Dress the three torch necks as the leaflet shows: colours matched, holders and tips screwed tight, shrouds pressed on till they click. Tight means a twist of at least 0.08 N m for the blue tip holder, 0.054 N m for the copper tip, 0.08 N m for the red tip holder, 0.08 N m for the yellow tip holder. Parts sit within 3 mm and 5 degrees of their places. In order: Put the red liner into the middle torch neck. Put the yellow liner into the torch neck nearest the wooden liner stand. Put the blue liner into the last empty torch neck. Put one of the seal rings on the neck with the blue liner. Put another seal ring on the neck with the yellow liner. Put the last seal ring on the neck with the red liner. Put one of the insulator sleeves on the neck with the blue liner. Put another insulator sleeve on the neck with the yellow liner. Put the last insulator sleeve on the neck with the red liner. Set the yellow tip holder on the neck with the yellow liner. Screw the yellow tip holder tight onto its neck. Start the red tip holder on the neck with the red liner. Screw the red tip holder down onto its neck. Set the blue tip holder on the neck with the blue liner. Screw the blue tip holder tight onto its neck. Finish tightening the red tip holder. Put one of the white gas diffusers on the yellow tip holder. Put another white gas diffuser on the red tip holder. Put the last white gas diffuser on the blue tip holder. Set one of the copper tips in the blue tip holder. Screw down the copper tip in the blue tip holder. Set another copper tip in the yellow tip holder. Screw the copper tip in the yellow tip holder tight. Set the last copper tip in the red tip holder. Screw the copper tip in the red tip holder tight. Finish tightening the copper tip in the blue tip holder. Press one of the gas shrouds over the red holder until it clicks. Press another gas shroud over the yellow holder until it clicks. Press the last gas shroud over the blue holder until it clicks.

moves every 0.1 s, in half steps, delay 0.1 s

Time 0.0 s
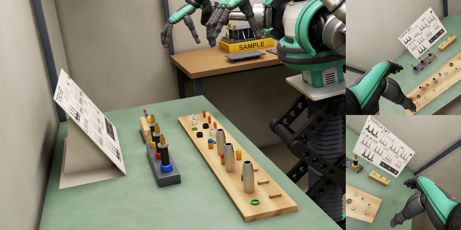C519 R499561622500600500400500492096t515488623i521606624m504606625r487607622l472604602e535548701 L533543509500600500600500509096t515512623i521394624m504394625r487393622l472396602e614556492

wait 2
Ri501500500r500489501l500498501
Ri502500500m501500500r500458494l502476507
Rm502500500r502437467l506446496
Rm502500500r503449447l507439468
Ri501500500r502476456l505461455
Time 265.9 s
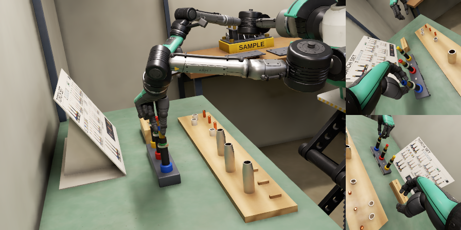C519 R489586604500600500427500432029t515525624i523569626m506569625r490540566l479539559e569558672 L479596503500600499542500409013t515467624i524440625m506439626r490458556l478458551e568559471

L504500501499412502500i500498500m500498500r500502503l500501501
L504498501501404503500t500501500r500502506l501502505
L501498503502402501500r500502506l500502504
L501498503502400501500m501500500r500500503l501501506e501468498
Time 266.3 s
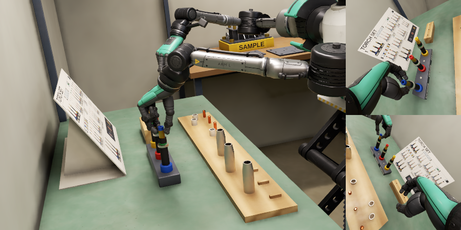C519 R489586604500600500427500432029t515525624i523569626m506569625r490540566l479539559e569558672 L480596503500600499587499451017t515469624i524438625m506437626r490459559l478459552e577558458

L499500504500396500500r500500502
L499498502500394500500i499499501r500500502l501500504
L499498502498392499500r500500502l500500502
L497498501498390499500r500500502e453482579
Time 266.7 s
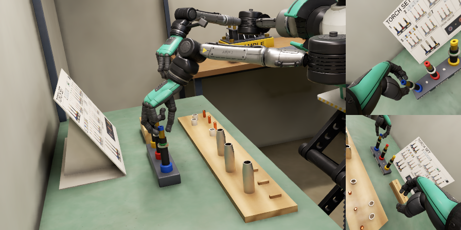C519 R489586604500600500427500432029t515525624i523569626m506569625r490540566l479539559e569558672 L480596503500600500598500522018t515469624i524437625m507437626r490460563l479461558e574553460

L497498501498390499500r500500502
L499498502498392499500t500496500i500505500m500504500
L501498503498402499500t500495500i500507500m500506500
L501498503498410499500t500495500i500507500
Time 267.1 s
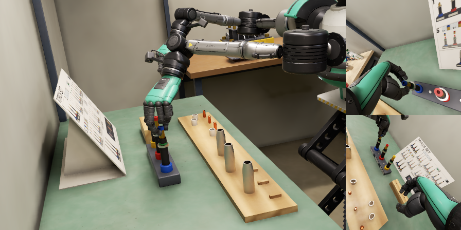C519 R489586604500600500427500432029t515525624i523569626m506569625r490540566l479539559e569558672 L479596503500600501554500584017t515469624i523437626m507437626r490460566l479461559e565551478

L502498501499432497500t501500500i500507500m500506500
L504500501499466497500i500507499m500501499
Lt501493498i499504498m499504498
Lt501487496i499505497m499506496r500500497l500500498
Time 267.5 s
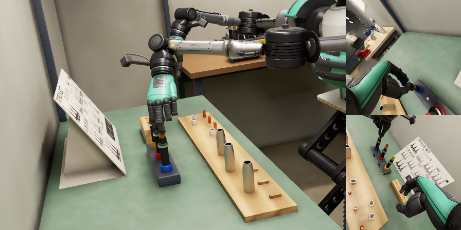C519 R489586604500600500427500432029t515525624i523569626m506569625r490540566l479539559e569558672 L479596503500600500510500600010t515467625i524444627m507442627r490460566l479461559e561552497

Lt501483495i498506497m499508497l501500497
L502500501501518498500i498507497r500500497e504492472
L504500501501550498500m500507497r500500497l501499498
L504500500501574498500t500488496m500507497r500500497l500500498
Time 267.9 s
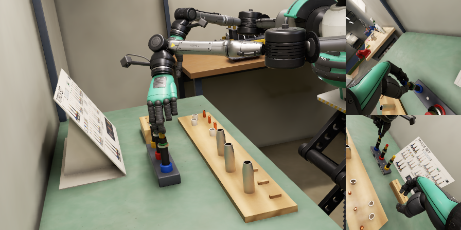C519 R489586604500600500427500432029t515525624i523569626m506569625r490540566l479539559e569558672 L479596504500600500514500599007t515464624i524444626m506442626r490460563l479461557e561551495

L505502498503592499500t500489496l500500498
L504502500503602499500t499487496r500500497l500500498e541498391
L504502500501606498500t499486495i498509497l500499498
L504502500501608498500r500499497l500499498
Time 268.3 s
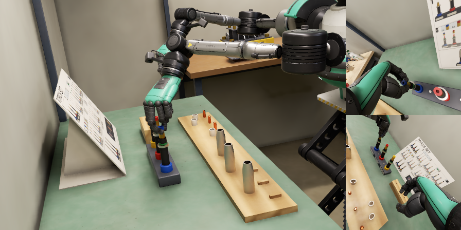C519 R489586604500600500427500432029t515525624i523569626m506569625r490540566l479539559e569558672 L479596504501600499569500572007t516465624i524444626m506443625r490460560l479460554e567551473

L505502498503610499500l500499498e545516427
L505502498503608499500
L503502497503604499500t499488496m500508496r499499499l500499499
L503504497503602499500
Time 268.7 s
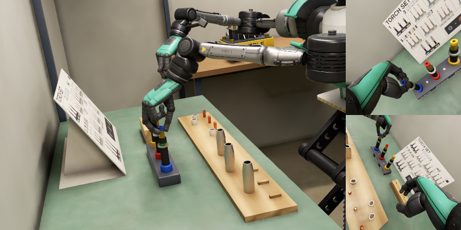C519 R489586604500600500427500432029t515525624i523569626m506569625r490540566l479539559e569558672 L480596503501600499600499502007t515463624i524443626m506441626r490459557l478459552e576553459

L501502496502600501500
L501502498502598501500m499510496r500498499
L501502498503594499500
L501502498501584498500
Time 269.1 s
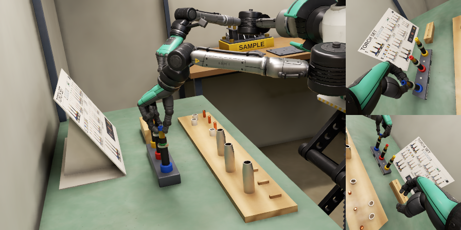C519 R489586604500600500427500432029t515525624i523569626m506569625r490540566l479539559e569558672 L480596503500600498577499436007t514464624i524444626m506441626r490458556l478458551e575559460

L499502497501578498500t500488496m500508496
L501502498500558500500t500494499i499504499m500504499
L503502499500534500500t499500500i500499500m500499500
L501502498500512500500t500501500
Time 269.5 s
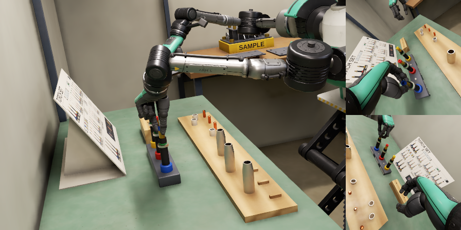C519 R489586604500600500427500432029t515525624i523569626m506569625r490540566l479539559e569558672 L480596503499600500532500405007t514465624i524445626m506442625r490457556l478458551e567558475

L501502498500496500500i500498500m500498500
L501502498500474500500t500502500i500498500m500498500e520506454
L501500498498446499500t500503500i500496500m500496500
L502500501500428500500t501504500i500493500m500496500r500502503l500500502
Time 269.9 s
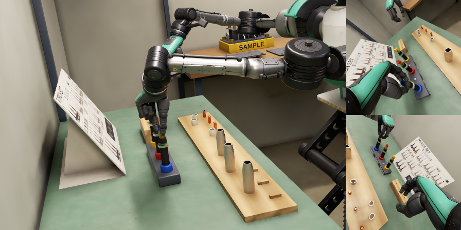C519 R489586604500600500427500432029t515525624i523569626m506569625r490540566l479539559e569558672 L480596503499600499534500406011t514466624i524442626m506439626r490457556l478458551e567558474

L504500501502416501500t501502500i499494499m501497500r500501503l501502505
L502498501502408501500i500497500m501500500r500502506l500501503
L501496503501404503500i500500499r500501504l501502505e527472461
L500498504499402502500i500502500
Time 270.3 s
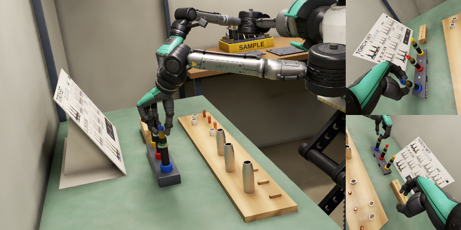C519 R489586603500600500427500432029t515525624i523569626m506569625r490540566l479539559e569558672 L480597503501600499580499440020t515469624i523435625m506436626r490459559l478460555e576558459

L501500503500400500500r500500502
L499498502500396500500r500500502l500500502
L499498502500392500500r500500502
L499498502499390502500r500500502e458476565
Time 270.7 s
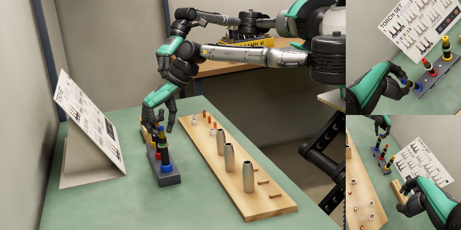C519 R489586604500600500427500432029t515525624i523569626m506569625r490540566l479539559e569558672 L480597503501600499600499508018t515469624i523437626m507437626r490459563l479461558e576552459

L497498501497390501500r500500502
L497496501498390499500
L501500503499394497500t500495500i500505500m500506500
L502498501498402499500
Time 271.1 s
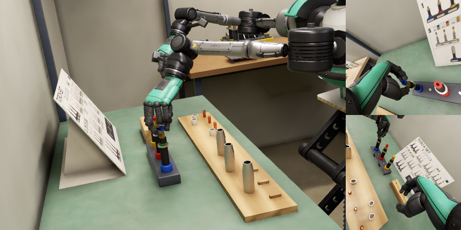C519 R489586604500600500427500432029t515525624i523569626m506569625r490540566l479539559e569558672 L480596503500600500565500576018t515469624i523437625m507437626r490459566l478461559e567550474

L502498501498414499500t500495500i500506500m500506500
L502500501501444498500t501500500i500506500m500506500
L504502501501476498500i500502499m500506499
Lt501493498i499503498m499503498
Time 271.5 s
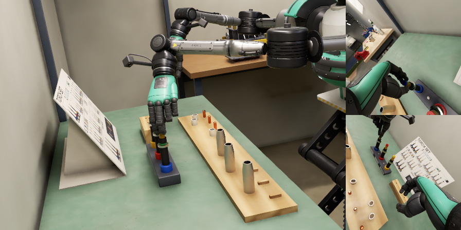C519 R489586604500600500427500432029t515525624i523569626m506569625r490540566l479539559e569558672 L480596503500600500512500599010t514467625i524442626m507443626r490459566l478461559e561551495

L501500503t501486496i499505498m499504497r500500498l501500498
Lt501482494i499507497m499505496r500500497
Li499508497m500505497l501500497
L502500501500504500500t502483494i498510496m500506497r500500497
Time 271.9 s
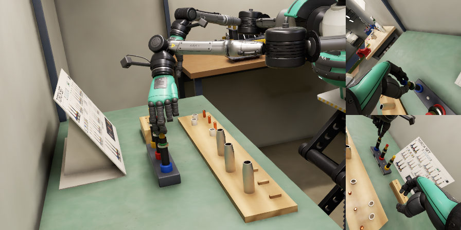C519 R489586603500600500427500432029t515525624i523569626m506569625r490540566l479539559e569558672 L480596504501600501509499600007t514465624i524442626m506445625r490459564l479461558e561551497

L501500498500532500500t503477491i497514495m500510495r500500497l500500498e506492449
L501500498500564500500l500500498
L503500499502586501500t504476491r500500497l500500498
L502500501503600499500t504476490i496513495l501499498e537494390
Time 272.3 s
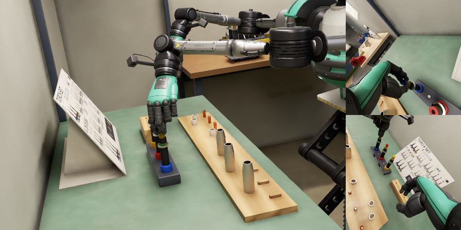C519 R489586604500600500427500432029t515525624i523569626m506569625r490540566l479539559e569558672 L480596503500600500531500595006t514464624i525443625m507445625r490460561l479461555e563550487

L502500501503606499500
L501500503502608501500r500499498l500499498e547502409
L501500503502608501500
L503500503502610501500
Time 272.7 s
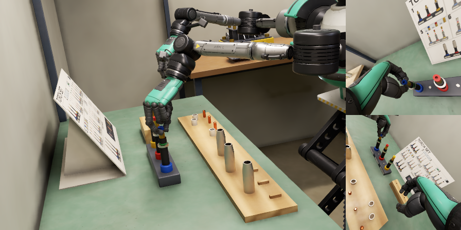C519 R489586603500600500427500432029t515525624i523569626m506569625r490540566l479539559e569558672 L480596503500600500587500549006t514463624i524442626m507444625r490459559l479460553e571550466

L503500503502608501500i497515494r499499498l500499499
L503500503503602499500
L500500504503600499500
L500500504503598499500t504478491m499512494r500499499e483522521
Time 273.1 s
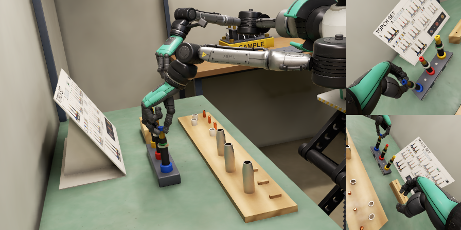C519 R489586603500600500427500432029t515525624i523569626m506569625r490540566l479539559e569558672 L480596503500600500597500475005t514463624i525442626m507444625r490458556l478458551e577555457

L502500505502596501500
L502500505500588500500
L503498503501578498500
L503498503501570498500t504482493i496512495m499509495
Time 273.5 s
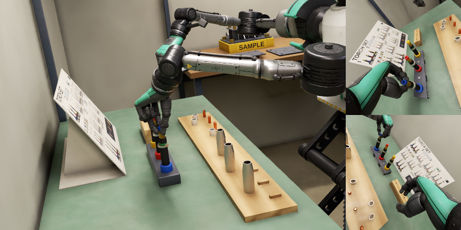C519 R489586603500600500427500432029t515525624i523569626m506569625r490540566l479539559e569558672 L479596503499600500559500420005t514463624i525443626m507444625r490457556l478458551e572559464

L503498503501548498500t501493498i498504499m500504499
L505498504501524498500t500501500i500499500m500499500
Lm500498500
L504500501498494499500t500500499i501498500m500497500
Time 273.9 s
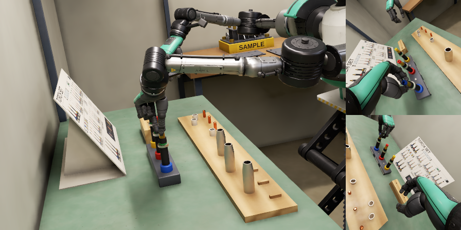C519 R489586604500600500427500432029t515525624i523569626m506569625r490540566l479539559e569558672 L479596503499600501528501404008t513465624i524442626m507444625r490457556l478458551e565557478

L502500501498468499500t501501500i501497500m500497500
L504500500499446497500t501503500i500495500m500494500r500500501l500500501e539510421
L504500500501434498500t502504500i499496500r500500503
L504498501502424501500m500497500r500501503l501502505
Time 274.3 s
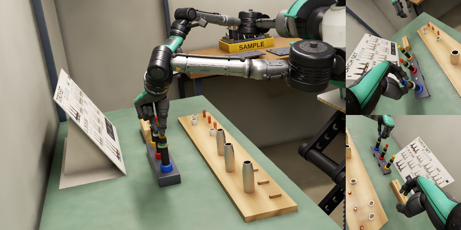C519 R489586604500600500427500432029t515525624i523569626m506569625r490540566l479539559e569558672 L479596503500600499546499411014t513468624i526439626m507440625r490457556l478458551e569558469

L503500503502412501500t501501500r500502506l500501503
L501500503500404500500i499500500r500501504l501503504
L501500503500402500500r500500504l501502503e515466482
L501498503499400502500r500499503l501501503
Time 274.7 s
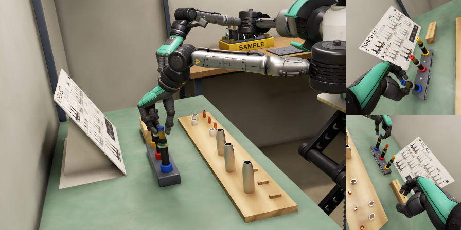C519 R489586603500600500427500432029t515525624i523569626m506569625r490540566l479539559e569558672 L480597503501600500589499454019t515470624i524436626m507437625r490459562l478460555e577556458

L501498503499396502500r500500502
L499498504500394500500r500500502l500500501
L497498501500392500500l500500501e459478564
L497498501498390499500r500501501
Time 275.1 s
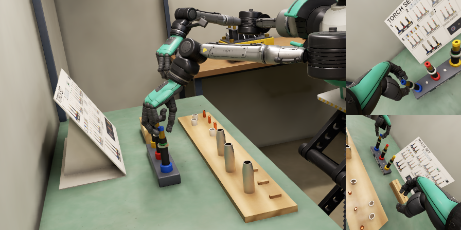C519 R489586604500600500427500432029t515525624i523569626m506569625r490540566l479539559e569558672 L480596504500600501597500525019t515470624i524437626m507437625r490459565l479461558e574551461

L499496502497390501500r500501501
L501498503498394499500t500496500i500505500m500504500
L501500503499404497500t500495500i500506500m500505500e461500616
L501500503499412497500i500506500m500505500
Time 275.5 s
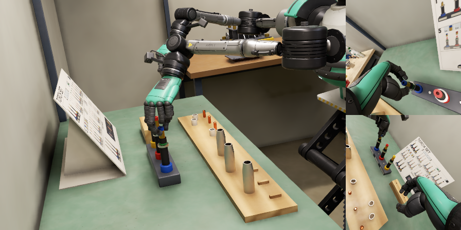C519 R489586604500600500427500432029t515525624i523569626m506569625r490540566l479539559e569558672 L479596503499600500552500586017t515469624i524437626m507437625r490460566l479461559e565549479

L501496503498438499500t500496500i500506500m500505500
Lt501500500i500506500m500501500
Lt501494498i499504498m499504498
Lt502485495i498508496m499509495r500500498l500499498
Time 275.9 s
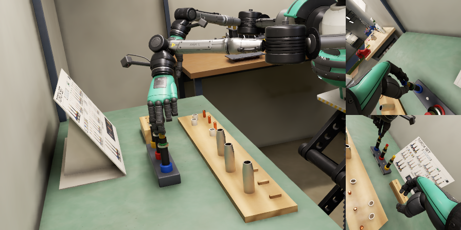C519 R489586604500600500427500432029t515525624i523569626m506569625r490540566l479539559e569558672 L479596504499600500510500599010t515466625i524443627m507440626r490460566l479461559e561550496

Lt503476491i497511495m499512494r500500497l501500497
L502500501501524498500t502476491i497512495l501499497
L503500499501558498500t501482493i498510496m500509496r500500497l501499497
L505500498501582498500t500486494i498509496m500508496r500500497
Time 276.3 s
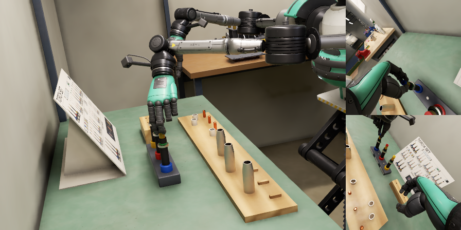C519 R489586604500600500427500432029t515525624i523569626m506569625r490540566l479539559e569558672 L479596504500600499516500599006t516464624i524444626m506442625r490460563l479461557e561550494

L505500498503592499500l500500498
L504502500503596499500t500483493i497511495m500509496r500500497l500500498e540494400
L504500500503596499500t500480492i497513495l500500498
L504500500501586498500t499478491i497515494m500508496r500499497l500499498
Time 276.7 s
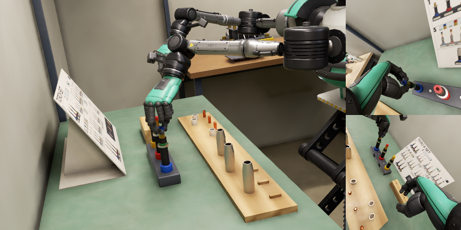C519 R489586603500600500427500432029t515525624i523569626m506569625r490540566l479539559e569558672 L480596503500600499571500570006t517464623i524442626m506444624r490460560l479460554e568548472

L502500501500566500500t497479492l500499498
L501500503502542501500t494480492i496517493
Lm500507497r499499499l500499499
hold
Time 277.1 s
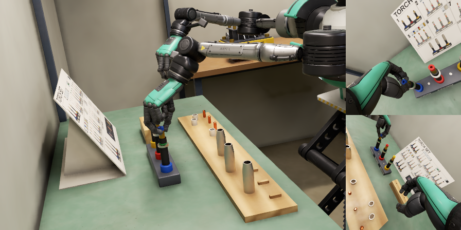C519 R489586603500600500427500432029t515525624i523569626m506569625r490540566l479539559e569558672 L480596503500600499596500529004t521462623i525441626m506445624r490459557l479459551e574550462

Lt492481492m500506497
Lt491481492r500499499
L501500503501522498500
L501500503501558498500e517506477
L501500503502566501500t491481491r500499499
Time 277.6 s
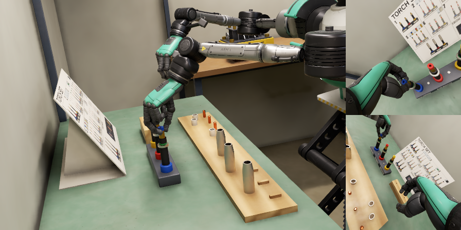C519 R489586603500600500427500432029t515525624i523569626m506569625r490540566l479539559e569558672 L480596503500600499598500522005t520462623i525441626m506445624r490458556l478458551e575551461

L501498503502538501500
Lt496481492i496519493m500503499
Lt505486495i495520492
Lt511487496i496515495m499506497
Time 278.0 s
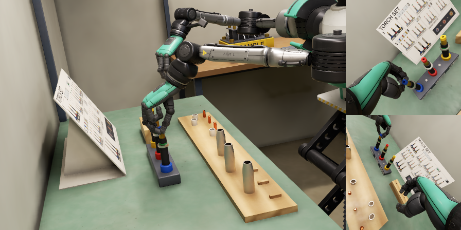C519 R489586603500600500427500432029t515525624i523569626m506569625r490540566l479539559e569558672 L479596502500600499600500493000t506454619i525442626m506448623r490457556l478458551e577552457

L504498501500500500500i496515494
L504498501m500507496
Lt511487495i497517494m500508496
hold
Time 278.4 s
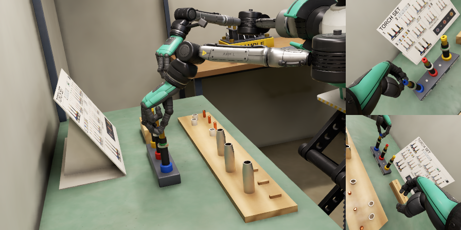C519 R489586603500600500427500432029t515525624i523569626m506569625r490540566l479539559e569558672 L479596502499600499600501493000t506453620i523442626m506446624r490457556l478458551e577552457

L505500504500502500500t511488496i498516495r500500501
L506500507501506498500t510498500i499508497m500502498r500501503l500501501
L508502507501508498500t507511503i500498498m500494499r500501504l501502505
Lt506517503i499492499m500489500r500502508l501502508
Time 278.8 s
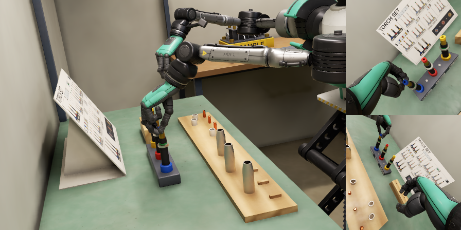C519 R489586603500600500427500432029t515525624i523569626m506569625r490540566l479539559e569558672 L479596502500600500599500490000t507455620i525441627m506444625r490458558l478459552e577552457

Lt507518504i500493499m500491501r500501504
Lt508514502i499495499
Lt503504501i499499499m500499500r500500502
Lt501500500i499500500
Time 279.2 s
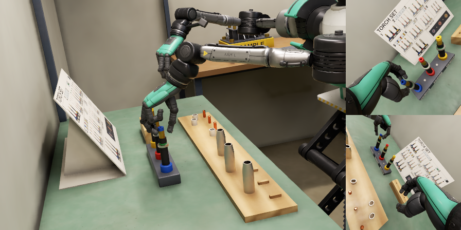C519 R489586604500600500427500432029t515525624i523569626m506569625r490540566l479539559e569558672 L480596504500600500599500488025t515474624i524434625m506435626r490459563l479460559e577552457

Lt499497500
L501500498r500500502
hold
hold
L499498502485496501500
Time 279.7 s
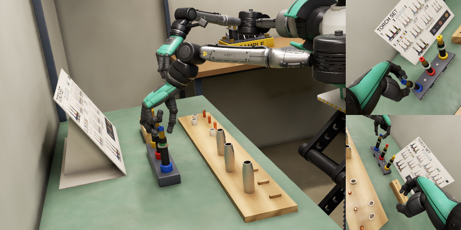C519 R489586604500600500427500432029t515525624i523569626m506569625r490540566l479539559e569558672 L480597503500600500599500489023t515472624i523434625m506435625r490459566l479460559e577552457

L499496504470490501500
L498494510463488503500
L499496508463488503500
L499498508463488501500
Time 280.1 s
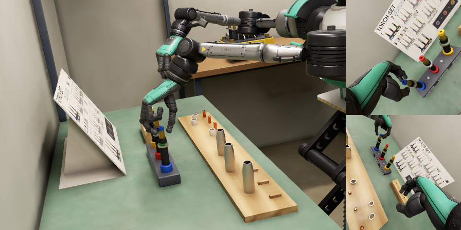C519 R489586603500600500427500432029t515525624i523569626m506569625r490540566l479539559e569558672 L480596503500599483600499494023t515472624i523434625m506435625r490459566l479460559e574549461

L500502506463488501500
L500502506461488500500e474484552
L498502506462488498500
L497500507462488498500
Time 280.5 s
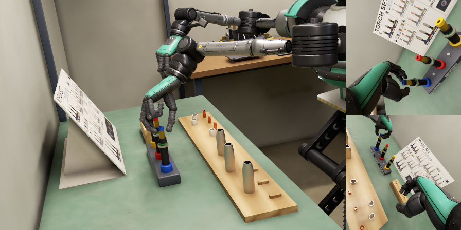C519 R489586603500600500427500432029t515525624i523569626m506569625r490540566l479539559e569558672 L480596503502591458600499503023t515472624i523434625m506435625r490459566l479460559e569546471

L500504506465488497500
L500504506467490496500
L499504504472492496500
L499502502479494499500
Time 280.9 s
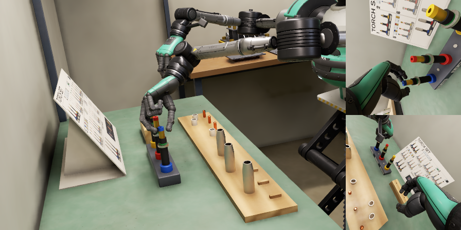C519 R489586604500600500427500432029t515525624i523569626m506569625r490540566l479539559e569558672 L479596504508577437599499512023t515472624i523434625m506435625r490459566l479460559e564546483

hold
hold
L501500498500500500500
hold
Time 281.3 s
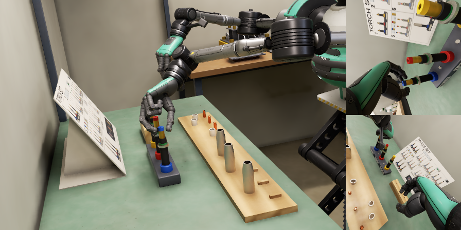C519 R489586604500600500427500432029t515525624i523569626m506569625r490540566l479539559e569558672 L479596504511571430599500515023t515472624i523434625m506435625r490459566l479460559e563547488

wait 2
L502498501
L502500501t500499500
L500502500t500494498i500503499m500502499r500500499
L497504501t500499500i500502500m500502500r500501500
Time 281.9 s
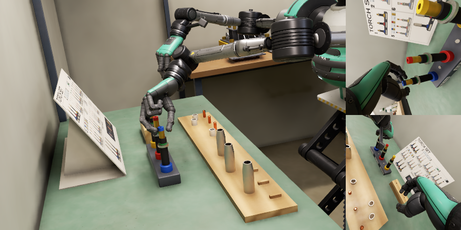C519 R489586604500600500427500432029t515525624i523569626m506569625r490540566l479539559e569558672 L480597504511571430599500515022t515471624i523434625m506435625r490459566l479460559e563547487

Lt500497500i500504500m500504500
Lt500499501
L502500501t500497500i500504500m500504500
Lt500497500i500504500m500504500
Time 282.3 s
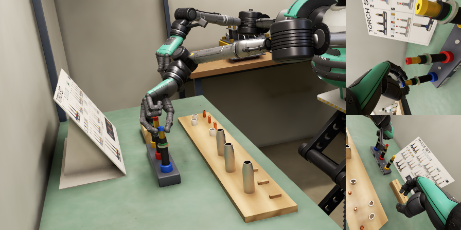C519 R489586604500600500427500432029t515525624i523569626m506569625r490540566l479539559e569558672 L479597504511571430599500515015t515468624i523438625m506438625r490460566l479460559e563547488

Lt500496500i500504500m500504500
Lt500501500i500499500m500505500
Lt501489497i499506498m500505498r500499499
Lt503476490i498512495m499510494r500500497l500500498
Lt504467484i497517493m499514491
